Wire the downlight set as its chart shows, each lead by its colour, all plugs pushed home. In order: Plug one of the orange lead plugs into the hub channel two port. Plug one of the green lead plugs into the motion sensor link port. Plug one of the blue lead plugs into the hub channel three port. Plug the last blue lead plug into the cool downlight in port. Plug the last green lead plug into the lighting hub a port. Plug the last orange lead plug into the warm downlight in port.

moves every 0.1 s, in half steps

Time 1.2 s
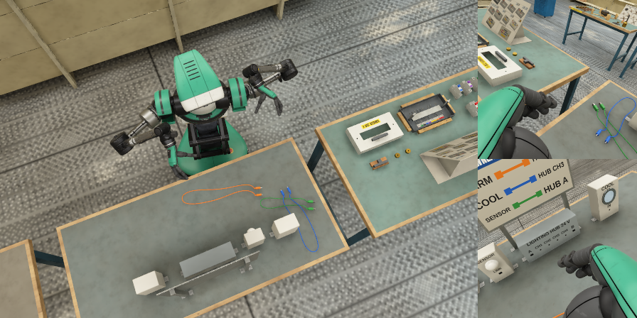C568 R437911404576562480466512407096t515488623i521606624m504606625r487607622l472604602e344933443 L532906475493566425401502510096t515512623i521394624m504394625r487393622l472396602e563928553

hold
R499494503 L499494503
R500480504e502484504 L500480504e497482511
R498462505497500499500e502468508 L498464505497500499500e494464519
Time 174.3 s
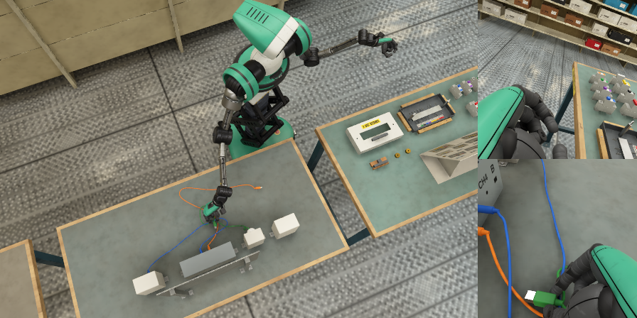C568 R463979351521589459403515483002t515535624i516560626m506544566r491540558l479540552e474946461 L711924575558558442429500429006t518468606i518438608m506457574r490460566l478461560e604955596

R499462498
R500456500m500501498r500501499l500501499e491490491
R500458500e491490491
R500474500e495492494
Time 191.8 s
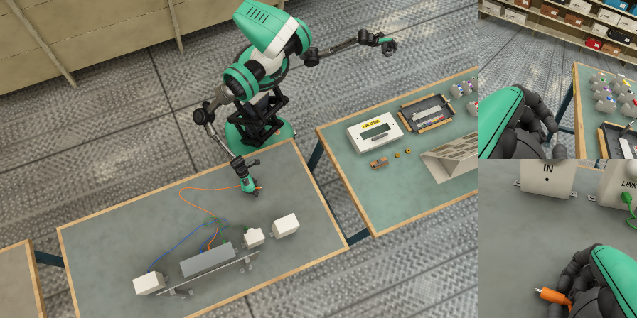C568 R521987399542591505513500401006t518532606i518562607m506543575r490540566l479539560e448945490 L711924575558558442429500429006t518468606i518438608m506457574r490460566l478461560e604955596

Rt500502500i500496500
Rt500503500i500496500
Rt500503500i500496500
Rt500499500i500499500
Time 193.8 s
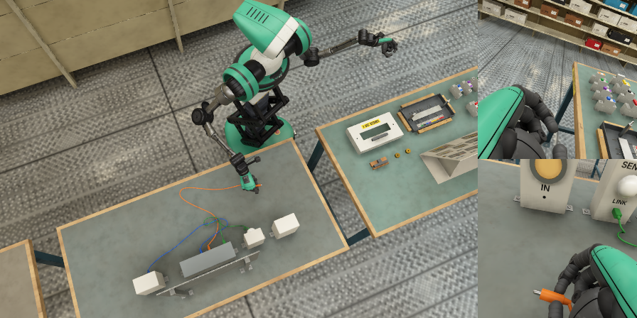C568 R521977399542591505513500401001t518534606i519557608m506545564r490543557l478541552e446943488 L711924575558558442429500429006t518468606i518438608m506457574r490460566l478461560e604955596

hold
hold
R498482496497516499500
R498464492495530498500
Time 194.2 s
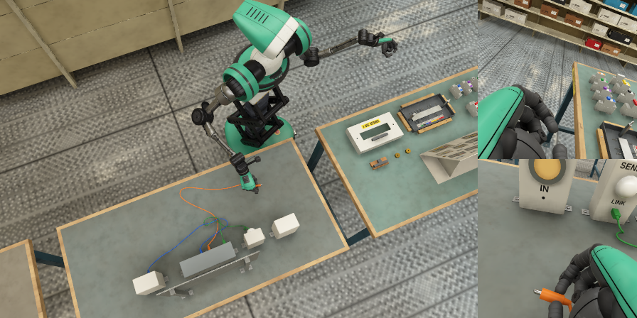C568 R521976398542591503509499400002t518534606i518557608m506545564r490543558l478541552e447944489 L711924575558558442429500429006t518468606i518438608m506457574r490460566l478461560e604955596

R503460485494538497500
R509466479496538497500t501504498i501496498r500500499
R518476475496538497500t501505498i501495498m500500499l500501499
R523482470496538497500i501496498r500500498
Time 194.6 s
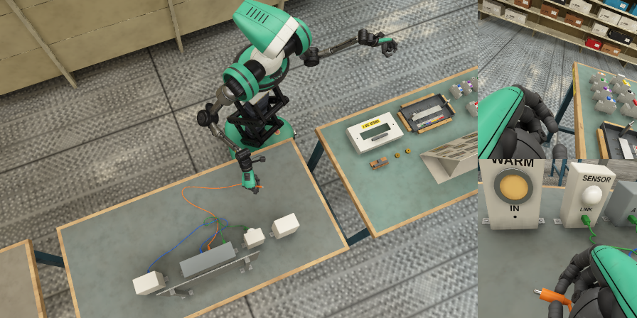C568 R522968394543589489482496402001t518534606i519557608m506545564r490543557l478541552e454949489 L711924575558558442429500429006t518468606i518438608m506457574r490460566l478461560e604955596

R528488467499538498500t500503498r500500499
R531492465499538498500t500503499i500497498l501500500e557520459
R533496464499538498500m500500501r500500501l501499501
R533502464500538500500
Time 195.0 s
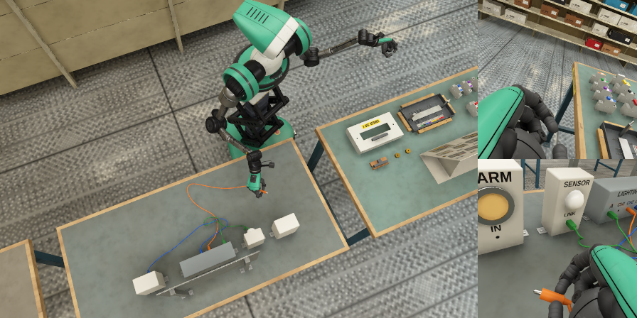C568 R528967386540589476456496410001t518534606i518557608m506545564r490543557l478542552e466954481 L711924575558558442429500429006t518468606i518438608m506457574r490460566l478461560e604956596

R533504464502538499500
R534508466502538499500
R533512469502538499500
R531514473503538501500
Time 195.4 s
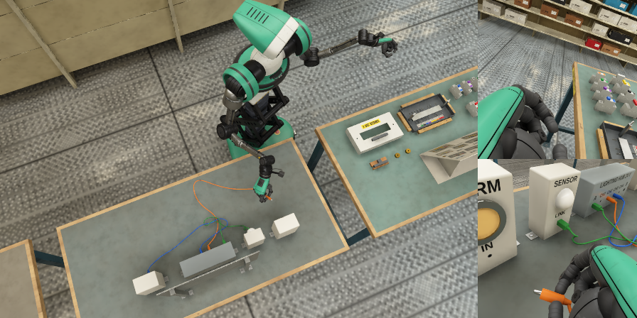C568 R535968379533589468434498425001t517534606i518557608m506545564r490543558l479541552e481956474 L711924575558558442429500429006t518468606i518438608m506457574r490460566l478461560e604955596

R525516475504538500500t501504498i501496498
R523516479504538500500
R520518483505538502500t501503499i501497499
R516520487504536503500e557484475
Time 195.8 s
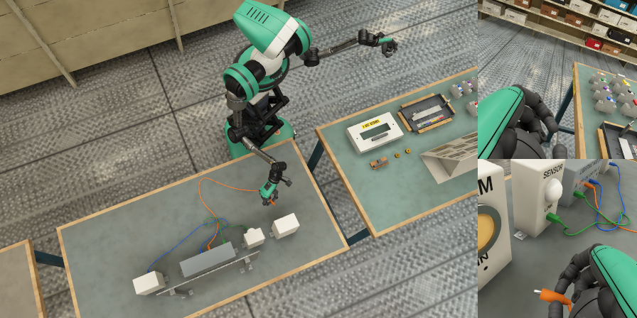C568 R539972374524590463416500446001t518534606i519557608m506545564r490543558l479541552e496955469 L711924575558558442429500429006t518468606i518438608m506457574r490460566l478461560e604955596

R510522493504536503500
R505520497505536502500i500497498
R503512501504524500500
hold
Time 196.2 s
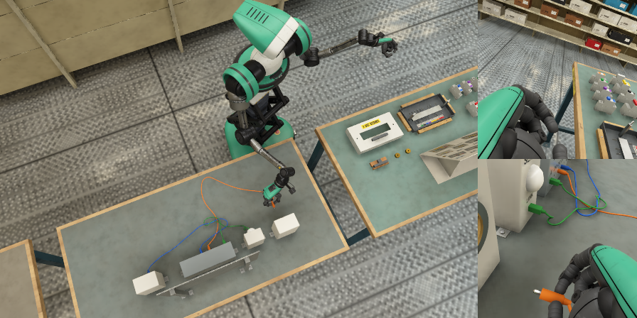C568 R540976373514591461406500467002t518534606i519557608m506545565r490543558l479541552e505952465 L711924575558558442429500429006t518468606i518438608m506457574r490460566l478461560e604955596

hold
hold
R507504483501498502500
R515508465
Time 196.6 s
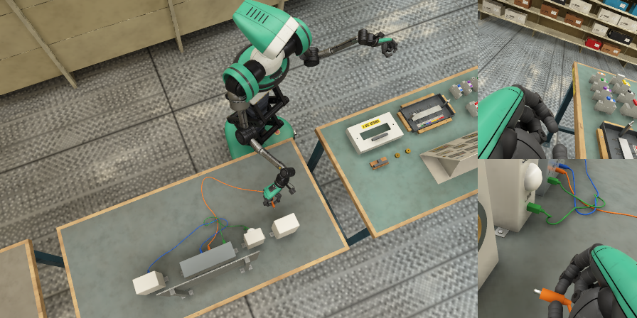C568 R541976372514591462406500467002t518534606i518557608m506545565r490543558l479541552e506951465 L711924575558558442429500429006t518468606i518438608m506457574r490460566l478461560e604955596

R521510455500496500500
R520508460t501504498i501496498
R512504476t501505498i501495498m500500499r500500499
Rt501506497i501495497l500501499
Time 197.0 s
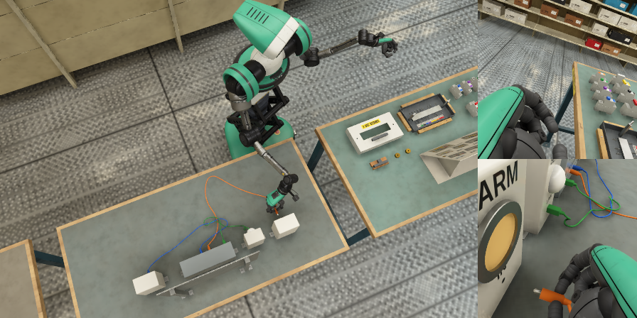C568 R544978364514591462406500465001t518534606i519557608m506545564r490542557l479541552e511947460 L711924575558558442429500429006t518468606i518438608m506457574r490460566l478461560e604955596

Rt501505498i501496498
Rt500503499i500497499
R501500497m500500501l500500501
R506500486498500501500r500500501
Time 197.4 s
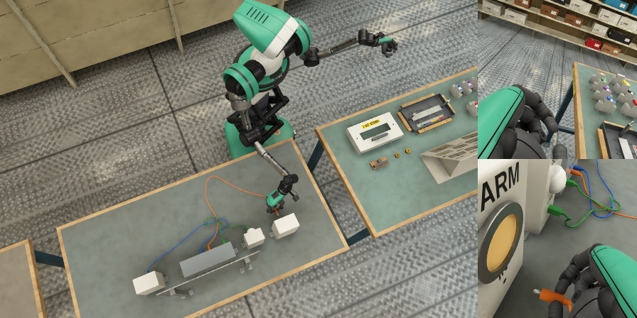C568 R544978364514591462406500465001t518534606i518557608m506545564r490542557l478542551e511947460 L711924575558558442429500429006t518468606i518438608m506457574r490460566l478461560e604955596

R511500474i501497498
R515500467
R513502468499500498500i501496498l501499500
R508500480t501504498i501496498r500500499l501500500
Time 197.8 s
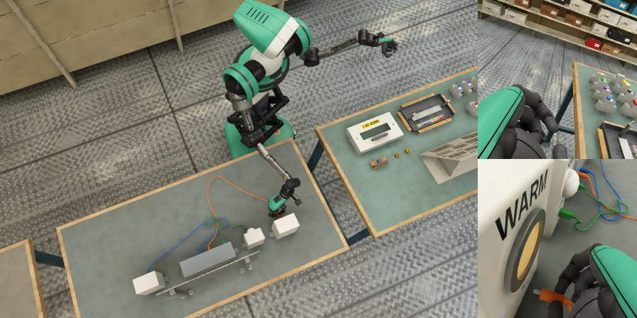C568 R547979358514591461406500465001t518534606i519557608m506545565r490542558l478541552e515942456 L711924575558558442429500429006t518468606i518438608m506457574r490460566l478461560e604955596

Rt501505497i501495497m500500499l500500499
R500498500t501503499i500497498
hold
Rm500500501r500500501l501500501
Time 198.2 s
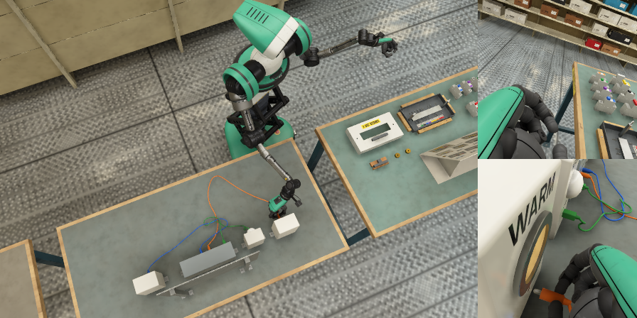C568 R547979357515591461406500465001t518534606i519557608m506545564r490542557l478541551e516941456 L711924575558558442429500429006t518468606i518438608m506457574r490460566l478461560e604955596

R502500499500504500500
R503500496500506500500
R503500494498506501500
R504500491
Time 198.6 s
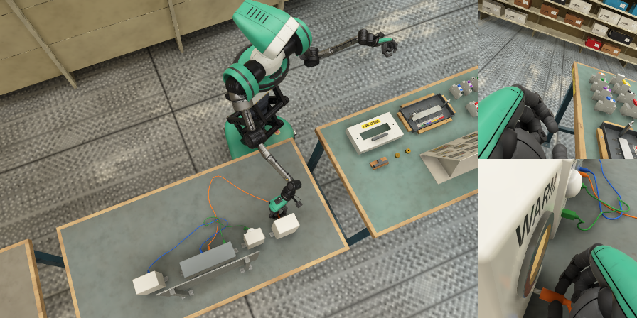C568 R548979357513591460405500468001t518534606i518557608m506545565r490542558l479541552e517940455 L711924575558558442429500429006t518468606i518438608m506457574r490460566l478461560e604955596

R504500491
R503498492
hold
Rt501504498i501496498
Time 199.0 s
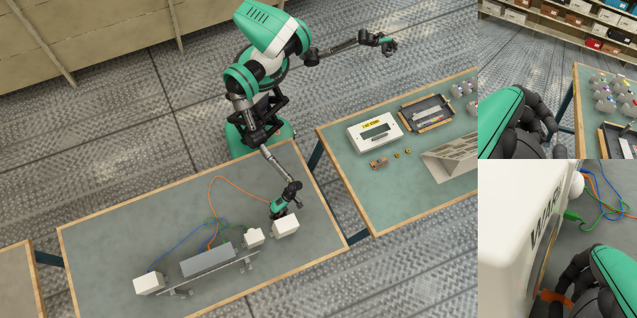C568 R548979355513591460405500469001t518534606i518557607m506545565r490542558l479541552e518938454 L711924575558558442429500429006t518468606i518438608m506457574r490460566l478461560e604955596

Rt501505498i501495498m500500499r499500499l500500499
hold
Rt501508496i501492496
R501500497t503514493i503487492m500500501
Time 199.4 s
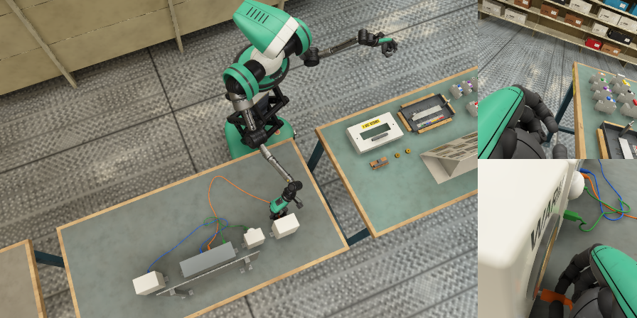C568 R548979355513591460405500469001t517535606i519557607m506545564r490542557l478541552e518938454 L711924575558558442429500429006t518468606i518438608m506457574r490460566l478461560e604955596

R502500495t503520488i504482487m500500501
R504500491m500500499
R505498488t503520488i504481487r500501499
R507498487
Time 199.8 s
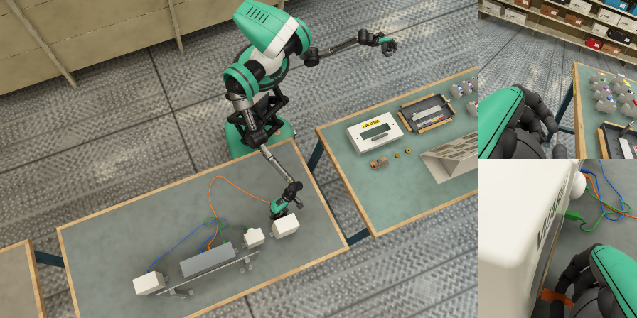C568 R549979355513591460405499469000t517536605i519557607m506545563r490543557l478541552e519937453 L711924575558557442429500429006t518468606i518438608m506457574r490460566l478461560e604955596

R508496485t504520488
R508496485
R509498482
R508498485
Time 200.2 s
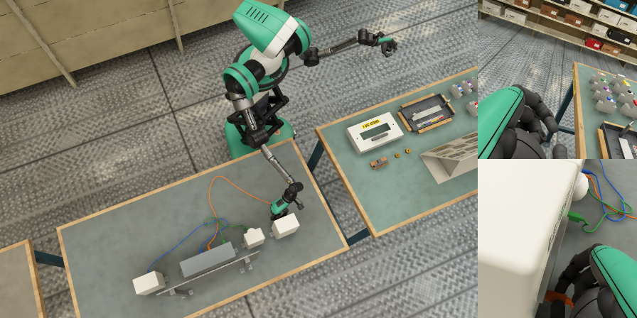C568 R549979353513591460405499469000t516536605i519557608m506545563r490543556l478541551e521935452 L711924575558557442429500429006t518468606i518438608m506457574r490460566l478461560e604955596

hold
hold
R506500490
R506504490
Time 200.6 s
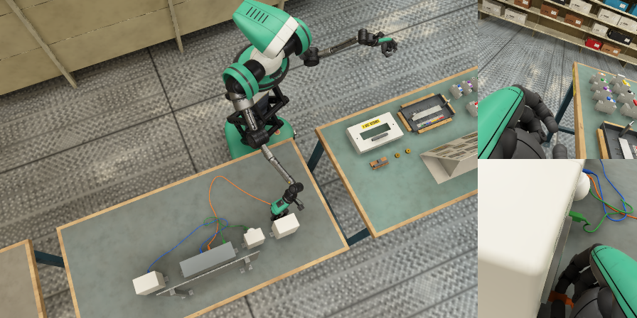C568 R549979353513591460405499469000t516536605i519557608m506545563r490543556l478541551e521934452 L711924575558557442429500429006t518468606i518438608m506457574r490460566l478461560e604955596

R510502493
R511498492
R511492490
R507488487
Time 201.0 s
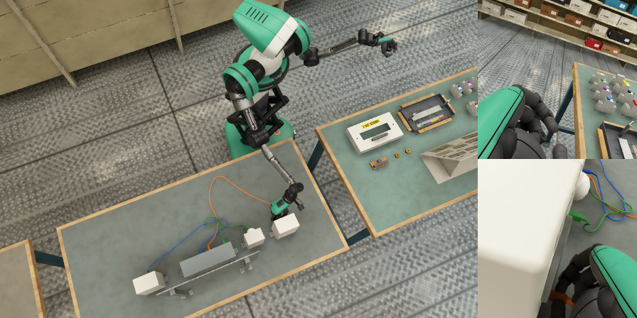C568 R550979353512591460405499469000t516537605i519557608m506545563r490543556l478541551e521934452 L711923575558557442429500429006t518468606i518438608m506457574r490460566l478461560e604955596

R503490485
R501494484
R505498484
R508498485
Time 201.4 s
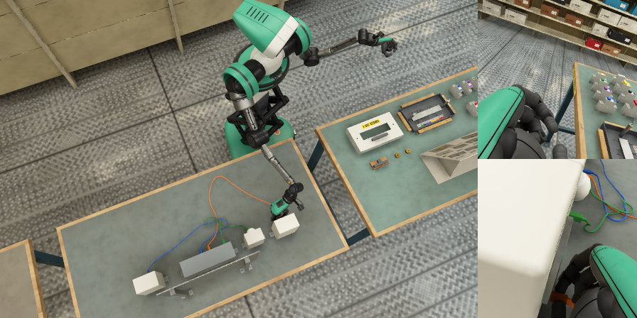C568 R550979353513591460405499469000t515537605i519557608m506545563r490543556l478541551e521934451 L711924576558557442429500429006t518468606i518438608m506457574r490460566l478461560e604955596

R509498486
R509498486
hold
hold
R503498494
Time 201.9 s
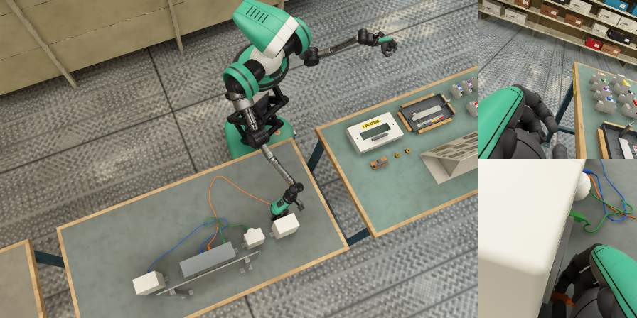C568 R550979353512591460405499469000t515537605i519557608m506545563r490543556l478541551e521934451 L711924576558557442429500429006t518468606i518438608m506457574r490460566l478461560e604955596

R500500500t504515492i503484490
Rt501505497i501494497
Rt499500500i499500500
Rt499499500i499501500
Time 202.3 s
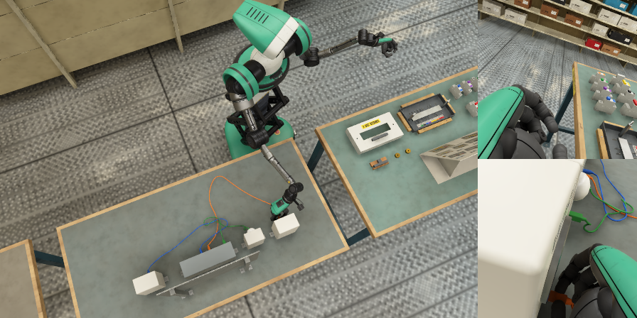C568 R549979353513591460405500469000t515536605i518558608m506545563r490543556l478541551e520935452 L711924575558558442429500429006t518468606i518438608m506457574r490460566l478461560e604955596

Rt500498500i500502500
Rt500497500i500502500
Rt500496500i500503499
Rt500498500i500503500
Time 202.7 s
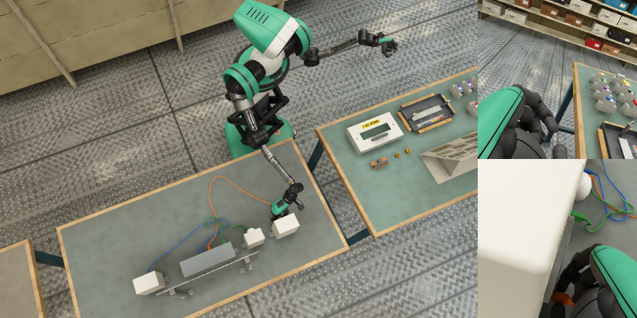C568 R550979353513591460405500468005t515533605i518561608m506545563r490543556l478541551e521935452 L711924575558558442429500429006t518468606i518438608m506457574r490460566l478461560e604955596

hold
R498498501t501500500m500499505r500500503l500499503
R499496503t502499501m500500506r500498506
R496484509t502499501m500500506r500499504
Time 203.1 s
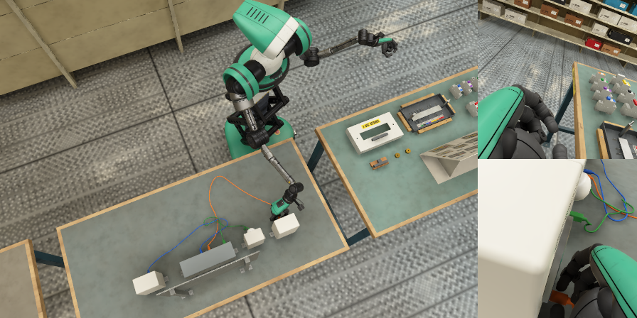C568 R550979353513591460405500468007t516532606i518563608m506544567r490542560l478541554e520935452 L711924575558558442429500429006t518468606i518438608m506457574r490460566l478461560e604955596

R493468517m500500506r500497504l501498503
R485462535t501500500m500499505r500498504l501498503
R475464556l501499503
R470468568e452550534
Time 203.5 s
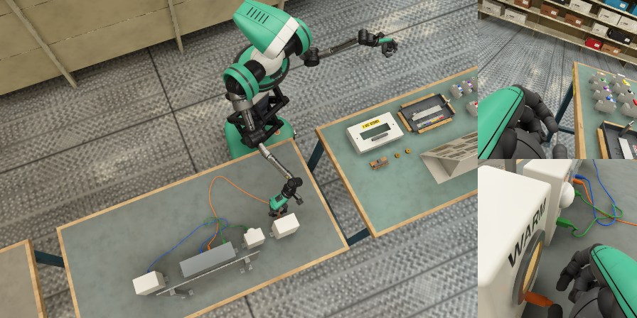C568 R547972360513591460405500468007t517531606i518563608m506543573r490539565l479538557e515942457 L711924575558558442429500429006t518468606i518438608m506457574r490460566l478461560e604955596

R471468569502500499500m500500501r500501501l500500502
R473468569
R473470564
R483480541
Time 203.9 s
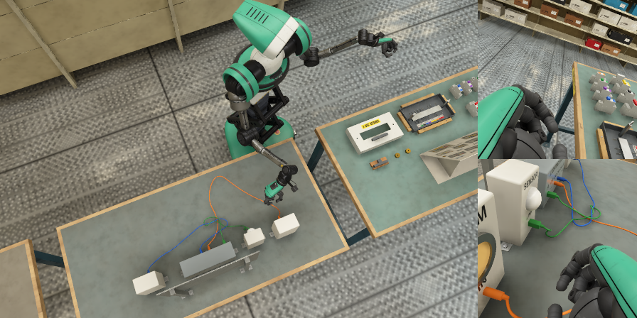C568 R541965374514591460405500468007t517531606i518563608m506543574r490540566l478538559e507950463 L711924575558558442429500429006t518468606i518438608m506457574r490460566l478461560e604955596

R492494515
hold
hold
hold
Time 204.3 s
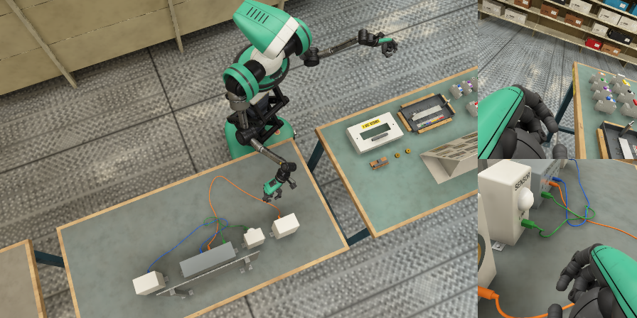C568 R540964376513591460405500468007t517531606i518563608m506543574r490540566l478538559e506951464 L711924575558558442429500429006t518468606i518438608m506457574r490460566l478461560e604955596

R501498502
R495480516
R485448540e496510514
R474426559e508516528
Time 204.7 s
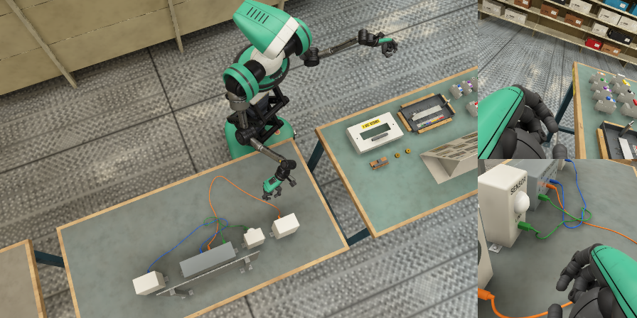C568 R539960379513591460405500468007t517531606i518563608m506543574r490540566l478538559e505952465 L711924575558558442429500429006t518468606i518438608m506457574r490460566l478461560e604955596

R472418567e522516534
R472416567e551514545
R474416566e576506555
R478436552e570500547
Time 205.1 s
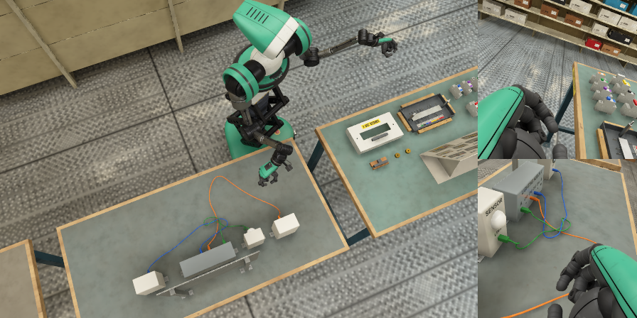C568 R533943393514591460405501468007t517531606i518563608m506543574r490540566l478538559e514955475 L711924575558558442429500429006t518468606i518438608m506457574r490460566l478461560e604955596

R487466527e537498523
hold
R499500498
hold
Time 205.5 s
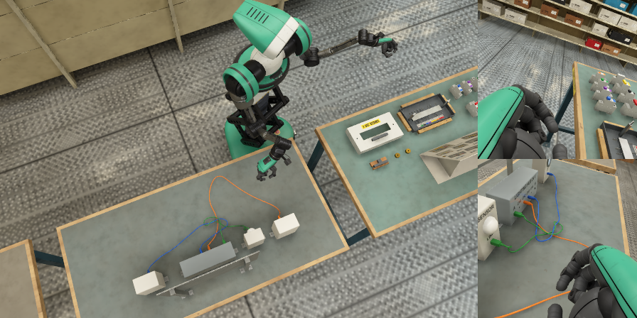C568 R532939397514591460405500468007t517531606i518563608m506543574r490540566l478538559e519954478 L711924575558558442429500429006t518468606i518438608m506457574r490460566l478461560e604955596

hold
hold
hold
hold
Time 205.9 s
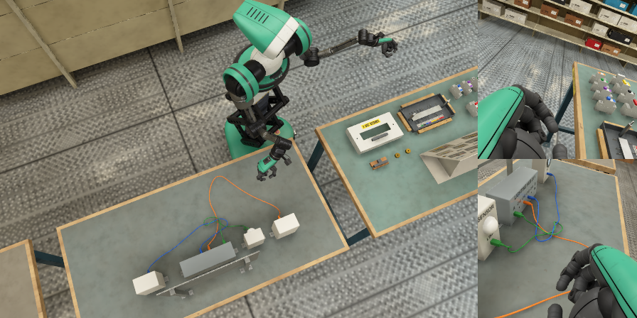C568 R532939397513591460405500468007t517531606i518563608m506543574r490540566l478538559e519954477 L711924575558558442429500429006t518468606i518438608m506457574r490460566l478461560e604955596

hold
hold
hold
hold
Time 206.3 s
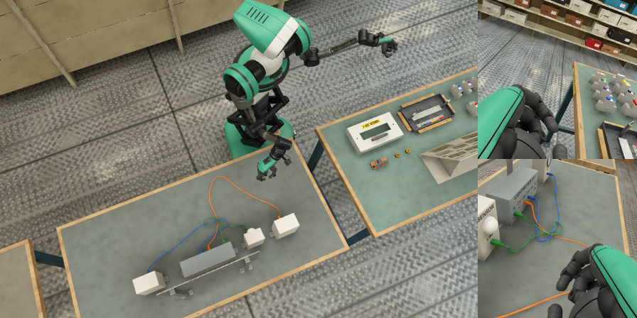C568 R532939397513591460405500468007t517531606i518563608m506543574r490540566l478538559e519954477 L711924575558558442429500429006t518468606i518438608m506457574r490460566l478461560e604955596

hold
hold
hold
hold
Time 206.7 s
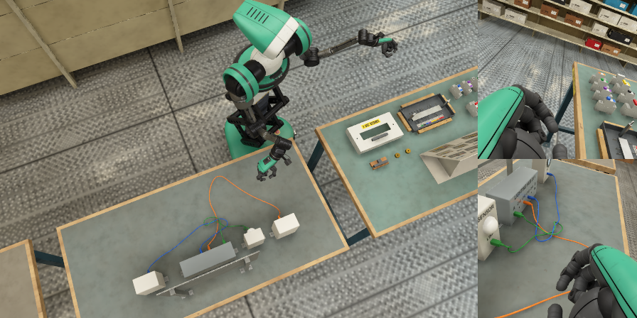C568 R532939397513591460405500468007t517531606i518563608m506543574r490540566l478538559e519954477 L711924575558558442429500429006t518468606i518438608m506457574r490460566l478461560e604955596

done
